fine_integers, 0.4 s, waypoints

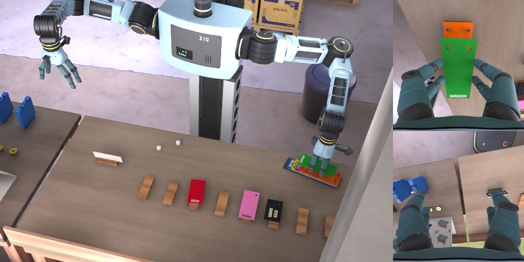R 388 -413 265, 0 0 -100, 0 100 0, 112, tips 19 -66 131, 19 66 131, -19 66 131, -19 -66 131. L 239 535 59, 0 -1 -100, 100 -8 0, 51, tips 19 34 131, 19 -33 131, -19 -33 131, -19 34 131. Base. Camera 1420 551 1352, -64 -27 -72, -39 92 0
38786,-41295,26545,-1,-31399,-13,11170,1858,-6585,13116,1857,6570,13121,-1857,6570,13121,-1857,-6569,13122,23873,53481,5871,22995,21313,-136,5101,1857,3402,13133,1857,-3320,13070,-1857,-3343,13073,-1857,3363,13094,0,0,0

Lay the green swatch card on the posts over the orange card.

38790,-41329,26532,-1,-31408,-15,11170,1858,-6583,13117,1857,6567,13123,-1857,6567,13123,-1857,-6567,13123,23631,53819,5482,23206,21214,-22,4782,1857,3263,13125,1857,-3089,13036,-1857,-3106,13039,-1857,3118,13030,-5,16,1
